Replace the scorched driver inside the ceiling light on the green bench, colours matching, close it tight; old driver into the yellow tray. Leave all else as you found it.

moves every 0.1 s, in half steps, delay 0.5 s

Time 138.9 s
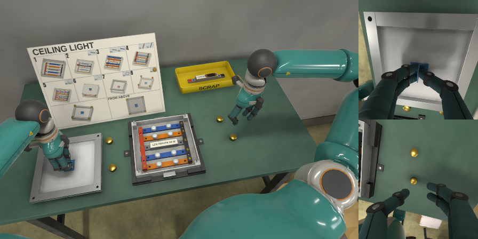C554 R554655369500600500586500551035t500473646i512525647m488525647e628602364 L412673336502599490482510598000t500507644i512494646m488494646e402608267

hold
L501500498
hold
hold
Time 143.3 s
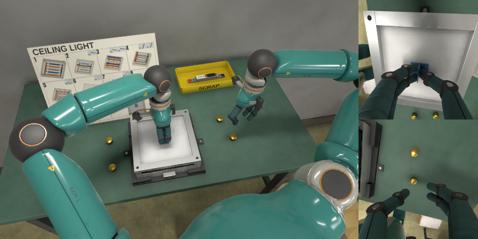C554 R554655369500600500586500551035t500473646i512525647m488525647e628602364 L489663354502599489481511598000t500507644i512495646m488494646e432597312

L500508500
L500504500
hold
hold
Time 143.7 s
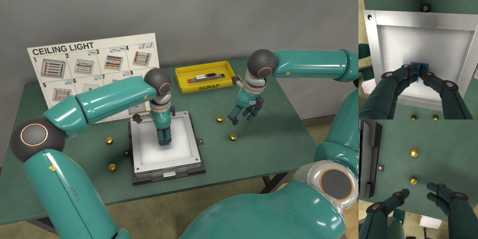C554 R554655369500600500586500551035t500473646i512525647m488525647e628602364 L489666354502599489480511597000t500507644i512495646m488494646e431599312

L500500500t500482490i500517491m500514493
Lt500493497i500507497m500505498
Lt500501500i500499500m500499500
Lt500502500i500498500m500498500
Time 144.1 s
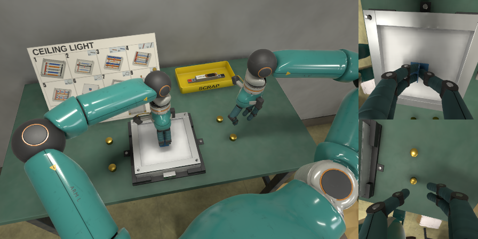C554 R554655369500600500586500551035t500473646i512525647m488525647e628602364 L489667354502599489480511597000t500507644i512495646m488494646e431600312

Lt500503500i500497500m500497500
Lt500503500i500496500m500496500
Lt500506500i500493500m500494500
Lt500504500
Lt500503500m500496500
hold
R499500502 L500498500t500504500i500496500m500496500
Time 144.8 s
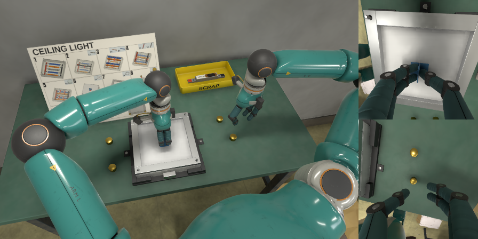C554 R554655369500600500586500551035t500473646i512525647m488525647e628602364 L489667354502599489480511597002t500511645i512492646m488491646e431600312

R495500507 L500482500t500505500i500495500m500495500
R491502514 L499460497i500496500m500496500
R486502520 L478450490502500501500t500509500i500491500m500491500
R479502526 L455452479504500501500
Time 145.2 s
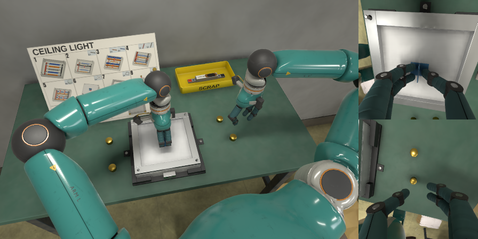C554 R554655369500600500586500551035t500473646i512525647m488525647e628602364 L489667354502599489480511597012t500515645i512486646m488486646e431600312

R473504532 L431470467504500500500e448484440
R470506540 L417490460506500500500e439496430
R469512542 L411502458506500502500e437504423
R471520538 L411504458506500502500e444508421
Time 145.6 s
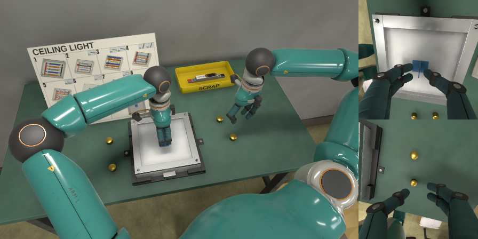C554 R552655372500600500586500551035t500473646i512525647m488525647e626602365 L487660354502599490480510597024t500521645i512480646m488480646e430597310

R477530532 L411502458506500502500e448510416
R483536523 L413508458506500502500
R489540517e491508507 L421530461506500502500
R493538508 L437550470504500501500
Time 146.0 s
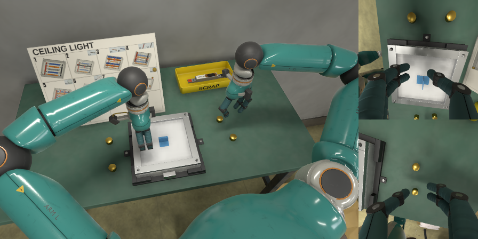C554 R546657380500600499586500551035t500473646i512525647m488525647e620603370 L471657346502600494480506598035t500527645i512475646m488474646e418595295

R497528503 L462556481
R500522500 L483552494
R500512500 L496532499
R500504500
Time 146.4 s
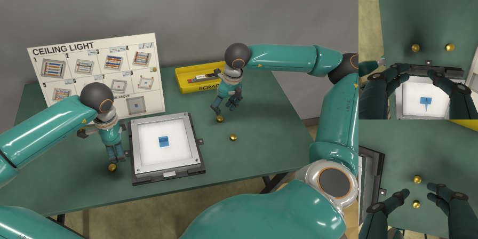C554 R542665386500600499586500551035t500473646i512525647m488525647e615605372 L452660337501600499480501598035t500527645i512474646m488474646e407599277

hold
hold
hold
hold
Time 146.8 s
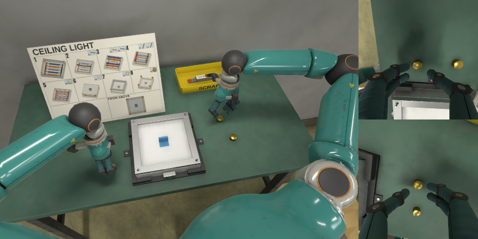C554 R542669386500600500586500551035t500473646i512525647m488525647e615607373 L447670334501600500480500598035t500527645i512474646m488474646e404603273

L499500502
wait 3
R498514499t500502500i500499500m500499500 L503512499t500499500i500501500m500501500
R496526499 L503524497t500494499i500505499m500505499
R496528499t500501500 L501528498t500498500i500502500m500502500
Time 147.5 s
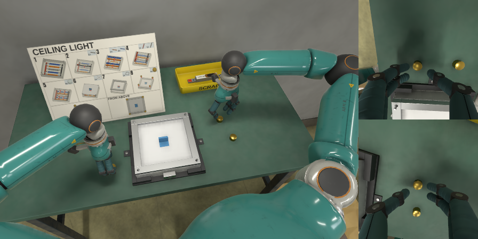C554 R542669386500600500586500551035t500473646i512525647m488525647e615607373 L447670335500600500480500598035t500527645i512474646m488474646e404603273

R498526499 L501526498501500503500t500492498i500506499m500506499
R500524500 L501524498t500502501i500499501m500499501
R500520500 L500522500t500502501
R500512500 L500514500
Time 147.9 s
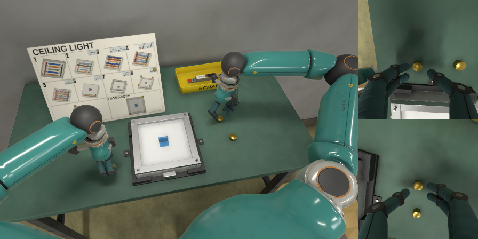C554 R541672386500600500586500551033t500475646i512525647m488525647e614608374 L447672334500600500480500598033t500526645i512475646m488475646e404604273

R500504500
Li500499500
Rt500505500i500495500m500495500 Lt500496500i500505500m500505500
Ri500494500m500494500 Lt500495500i500506500
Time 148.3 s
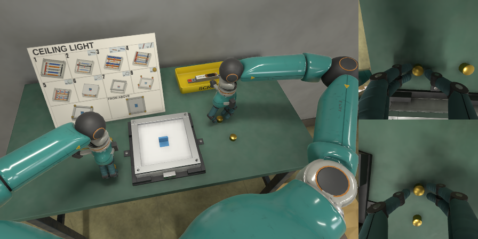C554 R541677386500600500586500551033t500475646i512524647m488525647e614610374 L447678334499600500480500598029t500523645i512477647m488477647e404606274

Rt500506500i500494500m500494500 Lt500495500m500506500
Rt500506500i500494500m500494500 Lt500495500i500506500m500506500
Rt500505500i500494500m500494500 Lt500495500i500506500m500506500
Rt500503500i500494500m500494500 Lt500498500i500503500m500506500
Rt500504499i500496499m500497499 Li500502499m500502499
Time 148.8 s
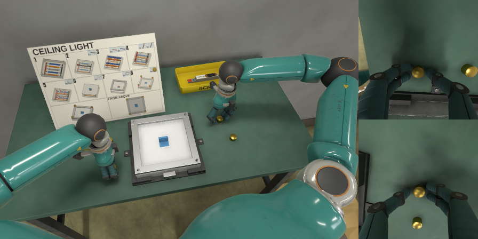C554 R541678386500600500586500551029t500477646i512522647m488523647e614610374 L447678334499600500480500598027t500523645i512478647m488478647e404606274

Rt500510496i500493497m500494497 Lt500492497i500506497m500505498
Rt500516493i500489495m500490495 Lt500486494i500511496m500509496
Rt500518492i500487494m500488495 Lt500482492i500513495m500512495
Ri500486495
